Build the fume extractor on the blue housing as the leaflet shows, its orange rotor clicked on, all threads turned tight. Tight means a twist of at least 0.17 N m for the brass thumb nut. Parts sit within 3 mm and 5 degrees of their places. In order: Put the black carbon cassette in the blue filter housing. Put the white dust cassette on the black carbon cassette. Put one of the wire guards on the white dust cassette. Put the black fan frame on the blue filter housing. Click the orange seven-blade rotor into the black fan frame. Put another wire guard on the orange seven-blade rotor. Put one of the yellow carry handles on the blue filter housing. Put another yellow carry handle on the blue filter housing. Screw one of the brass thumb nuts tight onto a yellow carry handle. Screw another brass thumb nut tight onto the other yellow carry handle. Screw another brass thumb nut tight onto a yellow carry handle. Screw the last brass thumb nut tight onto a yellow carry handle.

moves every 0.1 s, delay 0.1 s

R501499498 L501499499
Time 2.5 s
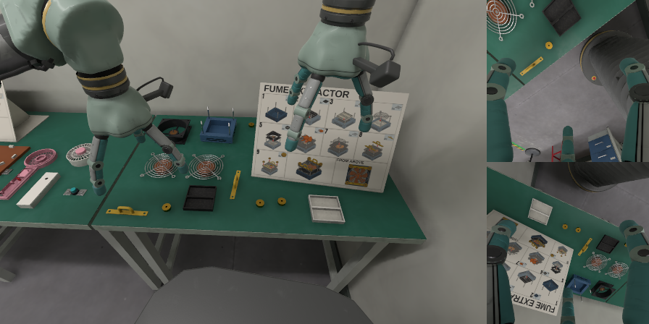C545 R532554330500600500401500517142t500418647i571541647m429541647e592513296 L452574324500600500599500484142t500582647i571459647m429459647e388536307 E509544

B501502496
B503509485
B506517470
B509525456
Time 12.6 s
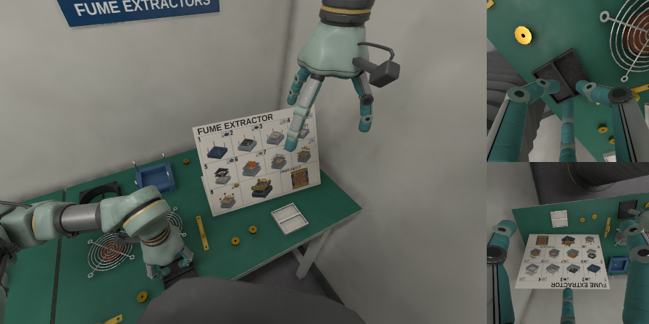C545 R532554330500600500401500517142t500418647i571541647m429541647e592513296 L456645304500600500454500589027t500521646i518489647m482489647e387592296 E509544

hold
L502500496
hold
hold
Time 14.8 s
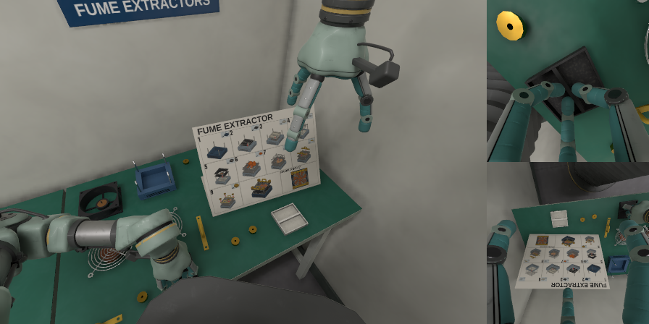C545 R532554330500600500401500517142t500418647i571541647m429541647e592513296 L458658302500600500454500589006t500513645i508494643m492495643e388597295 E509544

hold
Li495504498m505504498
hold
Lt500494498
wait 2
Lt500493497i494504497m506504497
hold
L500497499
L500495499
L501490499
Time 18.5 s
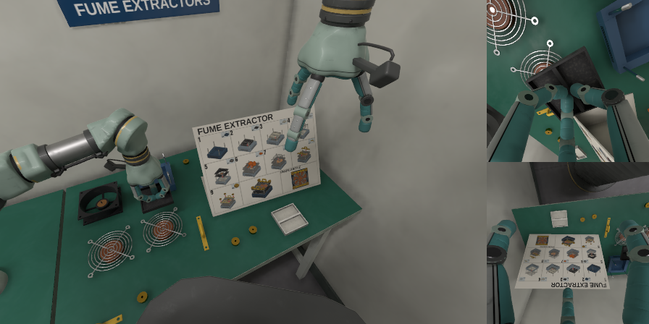C545 R532554330500600500401500517142t500418647i571541647m429541647e592513296 L433631354500600499458501591004t500513646i507495644m493495644e385572304 E509544

L470495563501502501500
L472498557
L476500550501501501500
L482503537501501501500
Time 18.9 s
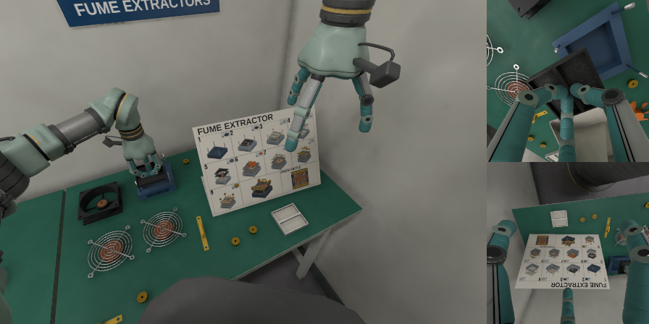C545 R532554330500600500401500517142t500418647i571541647m429541647e592513296 L423631375500600500460501592004t500513646i507495644m493495644e394570312 E509544

L488504525
L494503513
hold
hold
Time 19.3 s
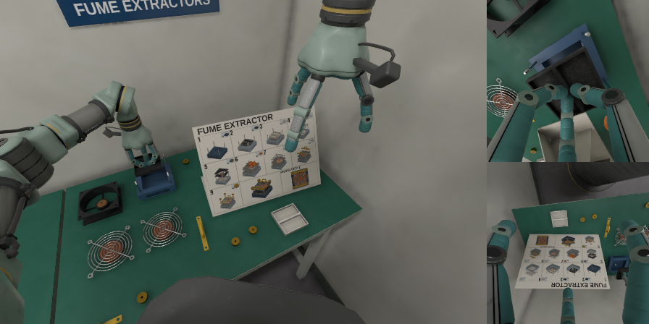C545 R532554330500600500401500517142t500418647i571541647m429541647e592513296 L418632384500600500461500592004t500513646i507495644m493495644e399569316 E509544

hold
L501499498
hold
hold
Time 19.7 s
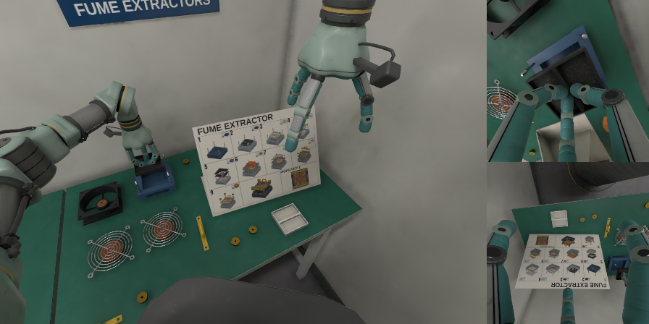C545 R532554330500600500401500517142t500418647i571541647m429541647e592513296 L418632384500600500461500592004t500513646i507495644m493495644e399570316 E509544

L502502499498500499500
L503508499496501499500
L503517499496501499500
L502525499
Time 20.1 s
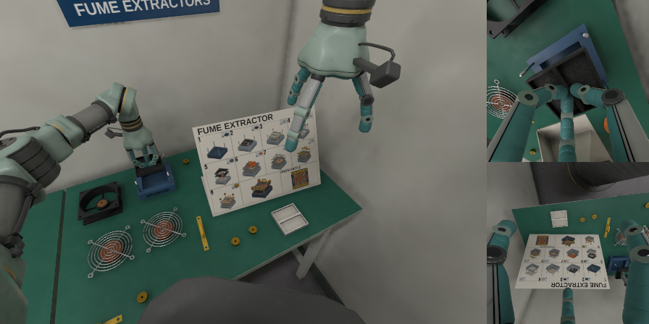C545 R532554330500600500401500517142t500418647i571541647m429541647e592513296 L419635385501600497461503592004t500513646i507495644m493495644e402571317 E509544

L501530498
L501530498
L501524498
L501516498
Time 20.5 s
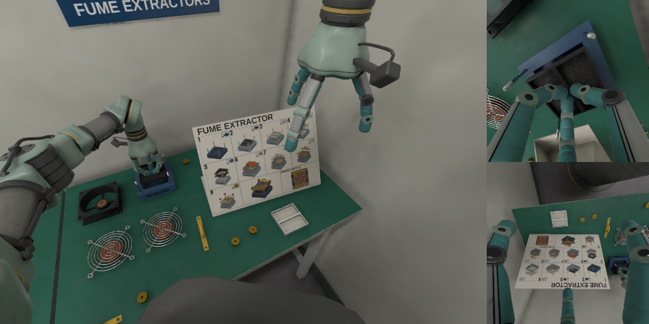C545 R532554330500600500401500517142t500418647i571541647m429541647e592513296 L419646384501600496462504592004t500513646i507495644m493495644e405576318 E509544

L501510498
L501507498
L501508498
L501511498
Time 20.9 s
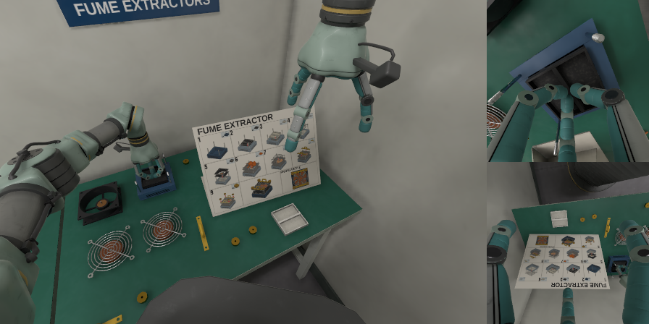C545 R532554330500600500401500516142t500418647i571541647m429541647e592513296 L419649384501600496462504592004t500513646i507495644m493495644e406578318 E509544

L501513498
L501513499
L500511499
L501508498
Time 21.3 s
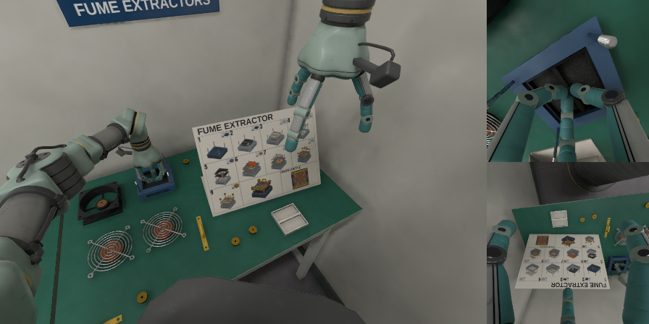C545 R532554330500600500401500517142t500418647i571541647m429541647e592513296 L419654384501600496461504592004t500513646i507495644m493495644e408580318 E509544

L501505498500500500500
hold
hold
hold
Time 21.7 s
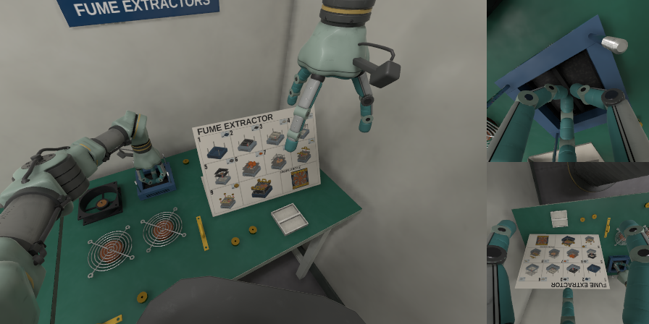C545 R532554330500600500401500517142t500418647i571541647m429541647e592513296 L419656385501600496462504592004t500512645i507495644m494495644e409581318 E509544

hold
L501498498t500494498i496504497m504504497
L501496498t500500499i502501499m498501499
L501491497t500506501i509496502m491496502
L501485497t500508501i511495502m489495502
L500476498t500508501i511495503m489495503
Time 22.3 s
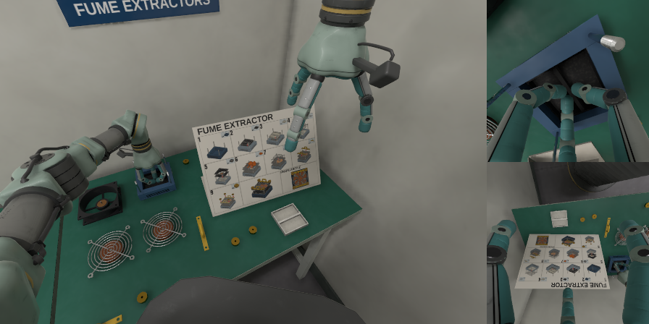C545 R532554330500600500401500517142t500418647i571541647m429541647e592513296 L419654384501600496461504592015t500517646i513492645m488492645e408580318 E509544

L501468498t500504500i506497501m494497501
L501458498
L501453497
L504458490
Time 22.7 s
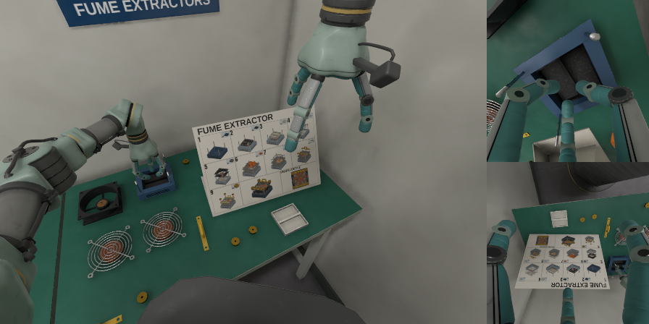C545 R532554330500600500401500517142t500418647i571541647m429541647e592513296 L419642384501600496462504592026t500521646i518489646m482489646e404574317 E509544

L509468479
L517478464
L524482452
L531485445
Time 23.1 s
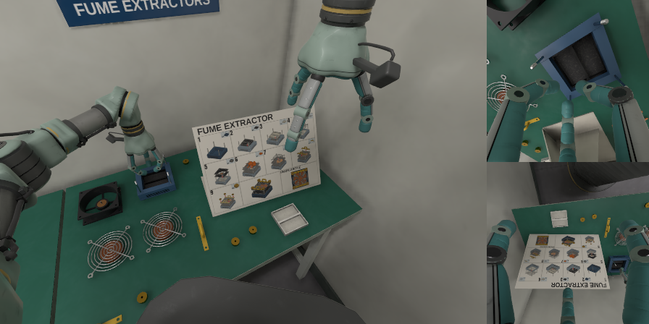C545 R532554330500600500401500517142t500418647i571541647m429541647e592513296 L423633375501600496462504592026t500521646i518489646m482489646e394570312 E509544

L537485443e480505482
L543487445
L547489448
L552491452500499500500
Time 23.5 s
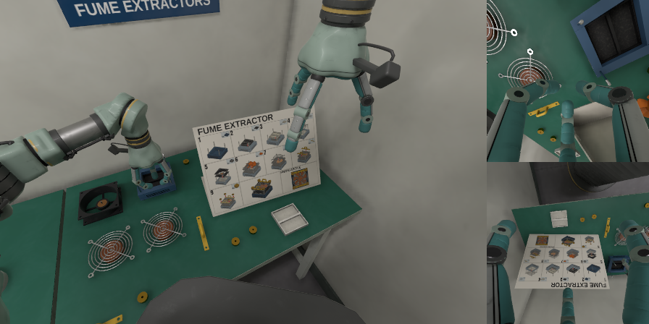C545 R532554330500600500401500517142t500418647i571541647m429541647e592513296 L437629357501600497461503592027t500521646i518489646m482489646e388572307 E509544

L555493457
L559495462
L562497467
L565500472500499500500
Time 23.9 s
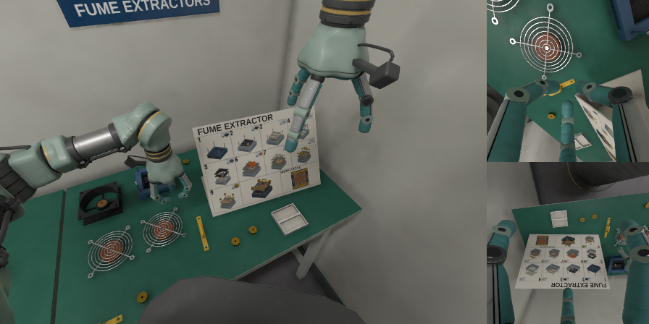C545 R532554330500600500401500517142t500418647i571541647m429541647e592513296 L456628344500600497461503592027t500521646i518489646m482489646e394575311 E509544

L567502478
L568503483
L569505487
L569506491501499500500e560507524
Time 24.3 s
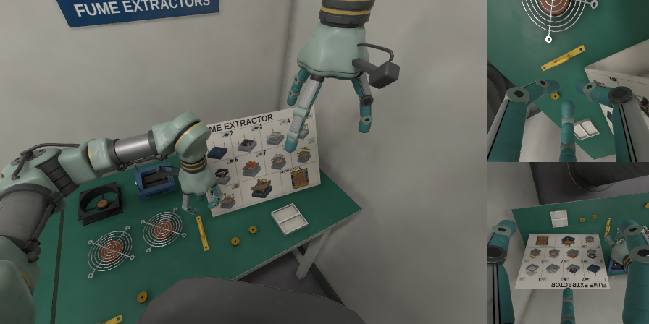C545 R532554330500600500401500517142t500418647i571541647m429541647e591513296 L478629338500600497460503592027t500521646i518489646m482489646e411579320 E509544

L569508495e562505521
L568510499e563501518
L568511502501499500500e565500514
L568513505e566500510
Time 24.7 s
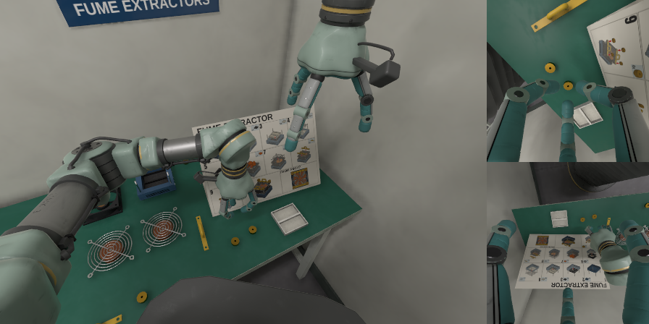C545 R532554330500600500401500517142t500418647i571541647m429541647e591513296 L501633337500600498459502591027t500521646i518489646m482489646e432580327 E509544

L567514508502499500500e566498506
L566516510e566500501
L563517512e566502496
L557518513
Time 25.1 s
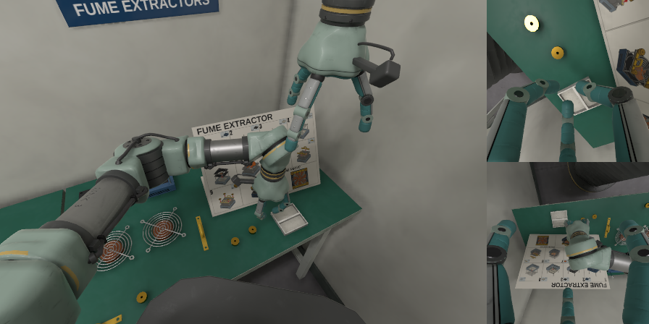C545 R532554330500600500401500517142t500418647i571541647m429541647e591513296 L524638341499600499458501591027t500521646i518489646m482489646e455579328 E509544

L548518512501499499500
L535517509
L522514506
L511509503
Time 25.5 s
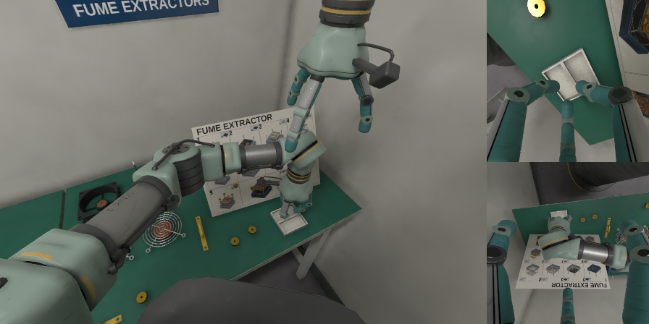C545 R532554330500600500401500517142t500418647i571541647m429541647e591513296 L537645344500600499457501590027t500521646i518489646m482489646e470581325 E509544

Le508498499
L500500500501500500500
hold
hold
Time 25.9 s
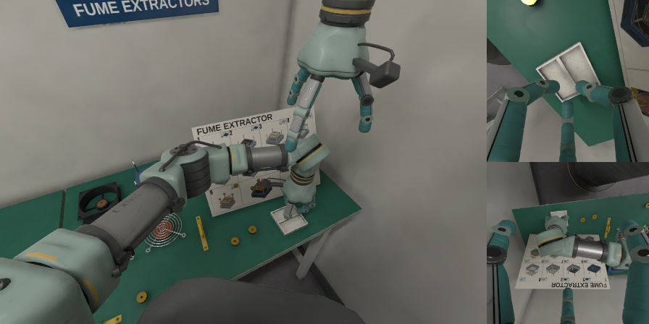C545 R532554330500600500401500517142t500418647i571541647m429541647e591513296 L539646345500600500457500590027t500521646i518489646m482489646e472581325 E509544

hold
L498508498
L498518499
L498527499
L499527499
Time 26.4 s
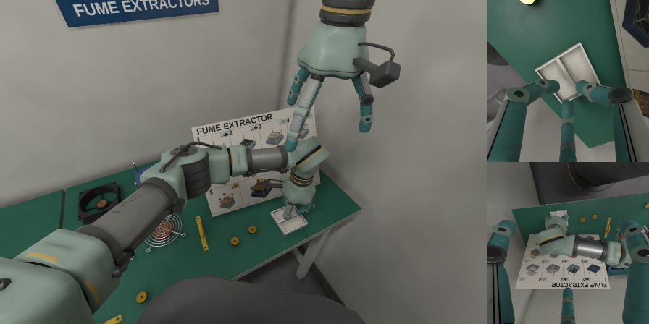C545 R532554330500600500401500517142t500418647i571541647m429541647e591513296 L538650345500600500457500590027t500521646i518489646m482489646e472583323 E509544

L499523499
L499516499
hold
L499503499
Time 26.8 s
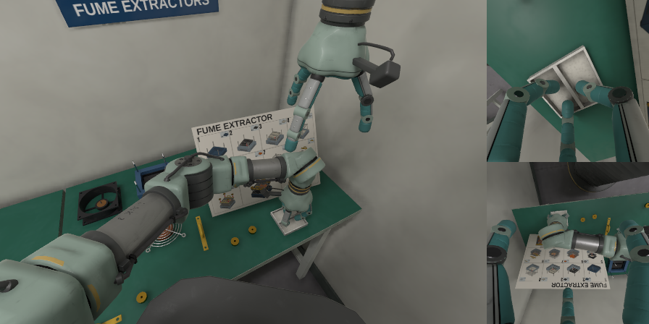C545 R532554330500600500401500517142t500418647i571541647m429541647e591513296 L538657345500600500457500590027t500521646i518489646m482489646e473587322 E509544

L499500499500499499500
L499499499
hold
hold
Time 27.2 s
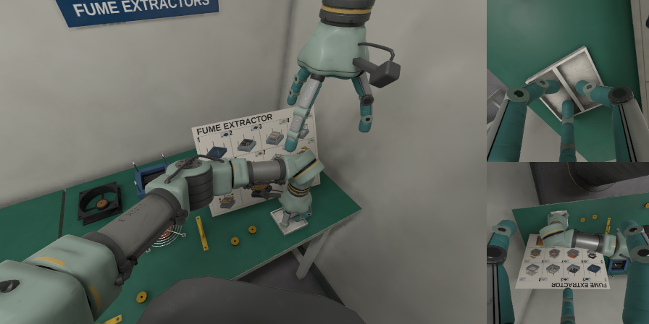C545 R532554330500600500401500517142t500418647i571541647m429541647e591513296 L539658345500600500457500590026t500521646i518489646m482489646e473588322 E509544

hold
hold
L498499499
L497499499i500500501
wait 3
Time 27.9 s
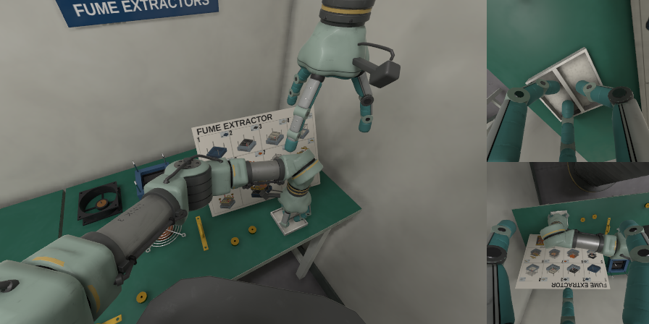C545 R532554330500600500401500517142t500418647i571541647m429541647e591513296 L538658345500600500457500590026t500521646i517489647m482489646e472588322 E509544

Li501501501
hold
Lt500493500i496503500m507504500
L499501500t500489500m509506500
Li495503499m509505500
L500501499t500496500i496503500m504503500
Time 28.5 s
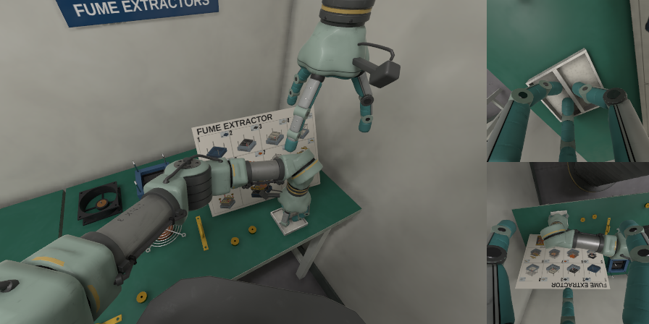C545 R532554330500600500401500517142t500418647i571541647m429541647e591513296 L538658345500600500457500590012t500513647i513492646m488493647e472588322 E509544

Lt500501500i496503500m503502500
hold
Lt500496498i498502498m504503498
Lt500492497i495503497m507504496
Lt500489495i492505495m510506494
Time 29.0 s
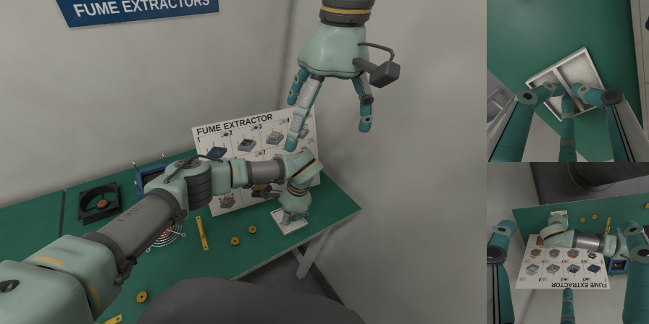C545 R532554330500600500401500517142t500418647i571541647m429541647e591513296 L538658345501600500457500590008t500512646i510494646m491494646e472588322 E509544

Lm509507494
Lt500492496i493506495m507508495
Li495506496
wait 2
L499499498i496507497m505509496
L499497498
L499493498
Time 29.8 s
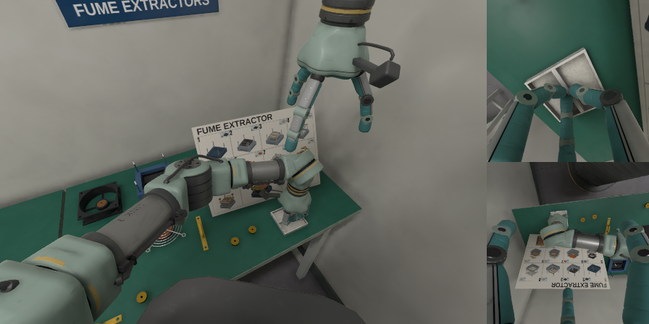C545 R532554330500600500401500517142t500418647i571541647m429541647e591513296 L538658345500600500457500590005t500511646i508494645m493494645e472588322 E509544

L499488499500500500500
L499484499t500491496i494505496m508506495
L499483499
L499486499
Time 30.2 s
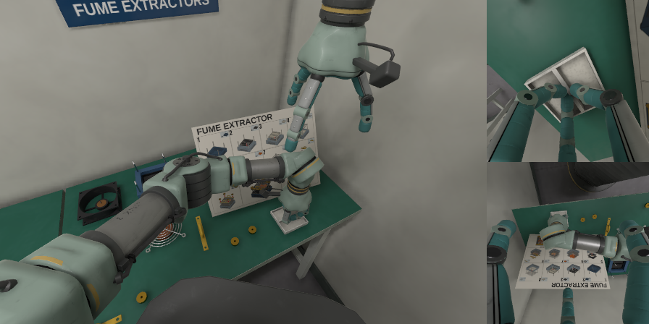C545 R532554330500600500401500517142t500418647i571541647m429541647e591513296 L538655345500600500457500590004t500512646i508494645m494494645e471585323 E509544

hold
hold
hold
hold
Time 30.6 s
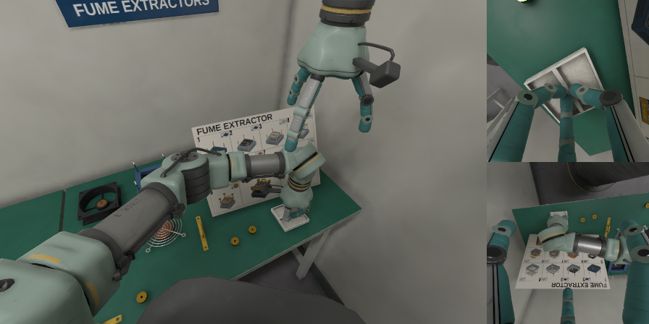C545 R532554330500600500401500517142t500418647i571541647m429541647e591513296 L538652345500600500457500590004t500512646i508494645m494494645e471584323 E509544

L499495499
L499490499m506507495
L495483498
L490479496
L480477492
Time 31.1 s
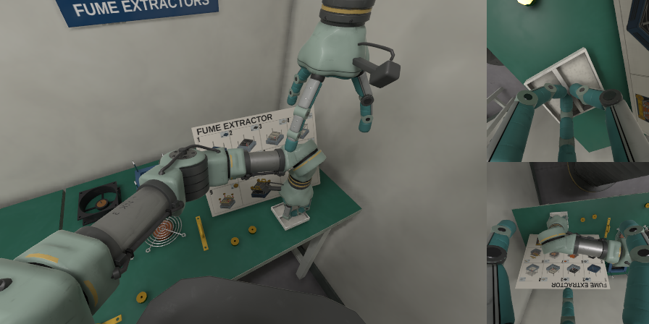C545 R532554330500600500401500517142t500418647i571541647m429541647e591513296 L537648345500600500457500590004t500512646i508494645m494494645e469582325 E509544

L469476489
L457476487500501500500e453494509
L447476486
L440477486
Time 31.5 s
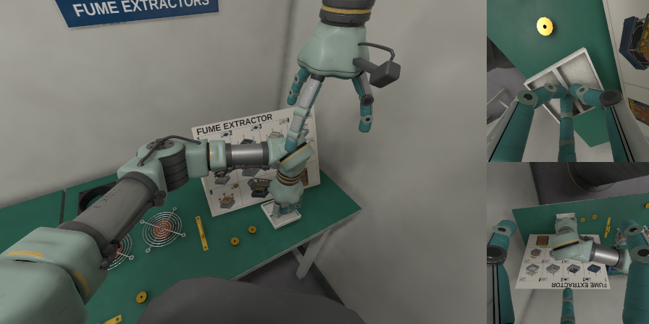C545 R532554330500600500401500517142t500418647i571541647m429541647e591513296 L525641341500600501457500590004t500512646i508494645m494494645e455579328 E509544

L435478487
L433479488499501500500
L431481490m505508496
L431483493
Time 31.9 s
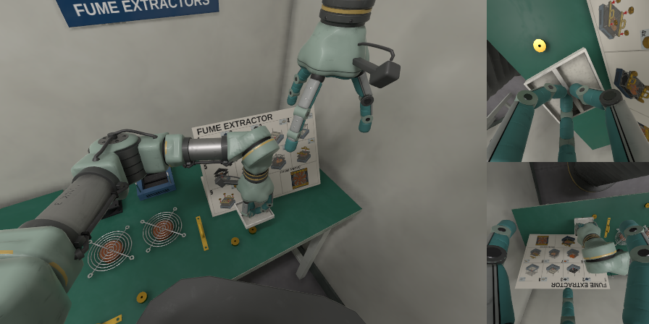C545 R532554330500600500401500517142t500418647i571541647m429541647e591513296 L503634337501600500458500591004t500512646i508494645m494494645e433576328 E509544

L430484496500501501500
L430485500i494505496m507506495
L430487504500501501500
L431489508
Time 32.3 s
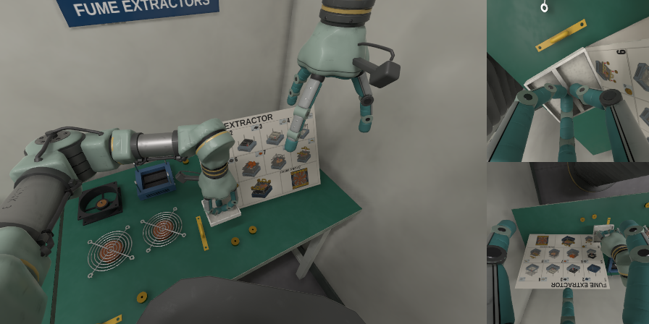C545 R532554330500600500401500517142t500418647i571541647m429541647e591513296 L479629337500600501459500591004t500512646i508494645m494494645e410571322 E509544

L432491513
L433493518500501500500
L434494523
L436497529500501501500
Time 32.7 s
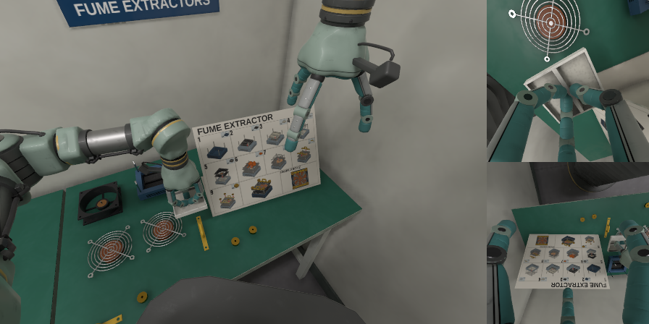C545 R532554330500600500401500517142t500418647i571541647m429541647e592513296 L456627343501600500460500592004t500512646i508494645m494494645e393566312 E509544

L439499534
L443502539
L447503545
L452505549
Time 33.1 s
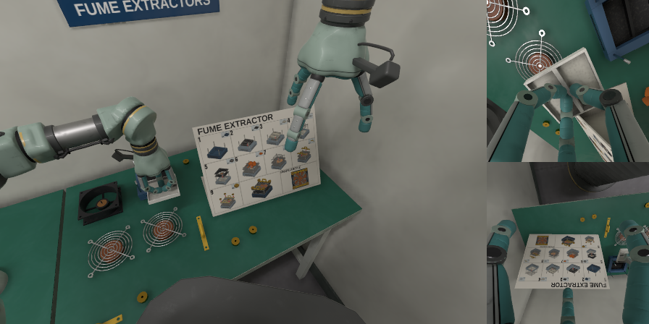C545 R532554330500600500401500517142t500418647i571541647m429541647e592513296 L436628356500600500460500592004t500512646i508494645m494494645e386564307 E509544

L457507553
L463508553
L470509552
L477508544
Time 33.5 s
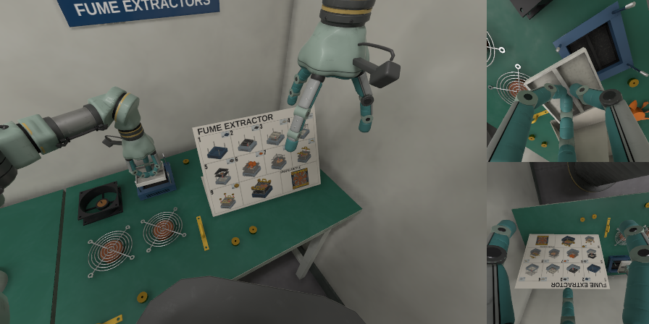C545 R532554330500600500401500517142t500418647i571541647m429541647e592513296 L422631375500600499460501592004t500512646i508494645m494494645e392564311 E509544

L484506535
L492503521
L497500510
hold
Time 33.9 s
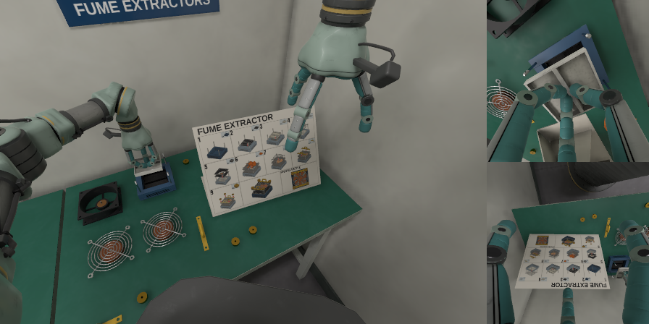C545 R532554330500600500401500517142t500418647i571541647m429541647e592513296 L418633384500600500460500592004t500512646i508494645m494494645e398564316 E509544

hold
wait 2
L501498498500501500500
L501499498501501500500
L503502498504500501500
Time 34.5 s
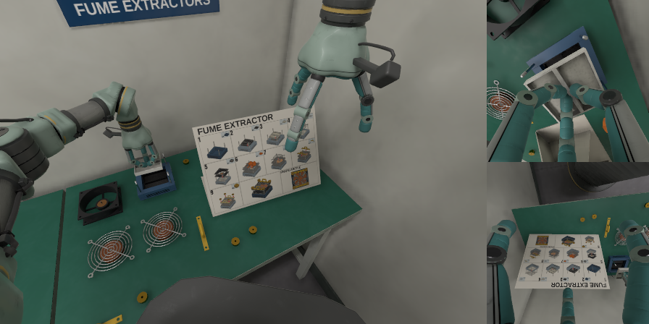C545 R532554330500600500401500517142t500418647i571541647m429541647e592513296 L418633384500600500461500592004t500512646i508494645m494494645e399564316 E509544

L504507497508499502500
L504516497m506507496
L502524497505499501500
L502529499
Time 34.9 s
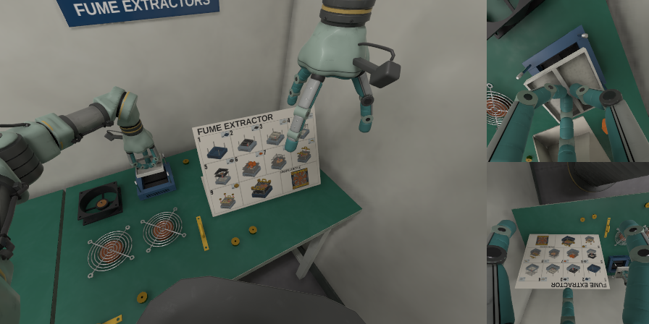C545 R532554330500600500401500517142t500418647i571541647m429541647e592513296 L419637384498600507460493591004t500512646i508494645m494494645e396568314 E509544

L501530499
L501525499
L501517498
L501510498
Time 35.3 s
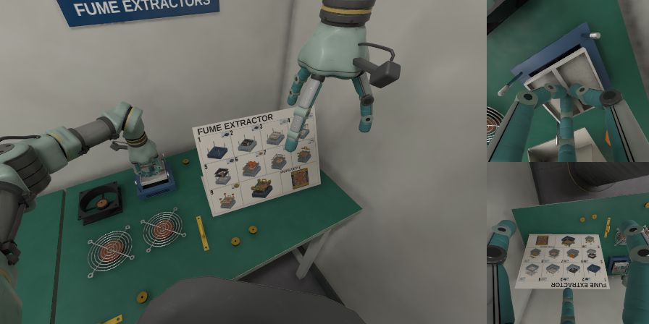C545 R532554330500600500401500517142t500418647i571541647m429541647e592513296 L419647384498600508460492591004t500512646i508494645m494494645e397573314 E509544

L501507498
L501508498
L501508499
L501509499
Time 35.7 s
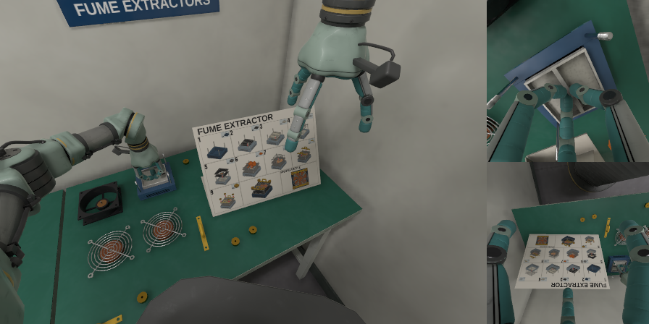C545 R532554330500600500401500517142t500418647i571541647m429541647e592513296 L419650384498600508460492591004t500512646i508494645m494494645e398575314 E509544

L501508499500500500500
L501507498
hold
hold
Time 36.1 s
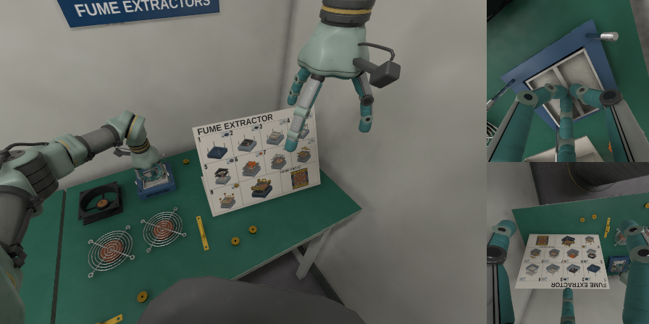C545 R532554330500600500401500517142t500418647i571541647m429541647e591513297 L419651385498600509460491591003t500511646i507494644m495494645e398576315 E509544

L501500498
L501493498
L501487498
L500481498
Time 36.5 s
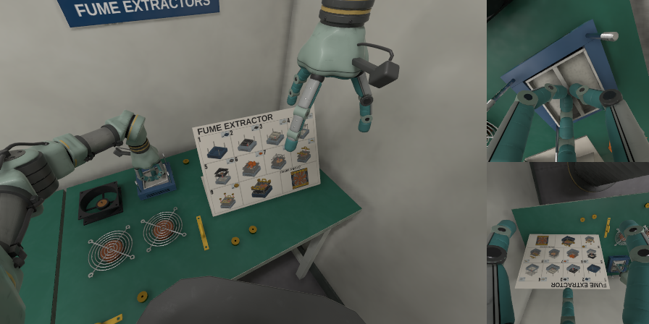C545 R532554330500600500401500517142t500418647i571541647m429541647e592513296 L419651385498600508460492591003t500512646i507494644m494494645e398574314 E509544

L500483497m505508495
Lm507506495
hold
hold
